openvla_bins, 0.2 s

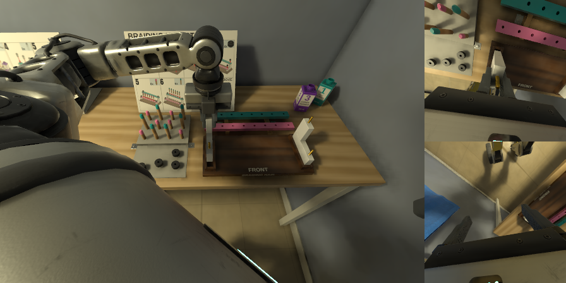R 303 106 167, 0 61 79, -80 -48 37, 110. L -9 -55 478, 0 60 80, 100 -2 1, 17. Base. Head 37 53. Camera 489, 0 -61 -79

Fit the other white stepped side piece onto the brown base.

128 128 128 128 128 128 255 129 135 137 128 128 128 1 128 128 128 128 128
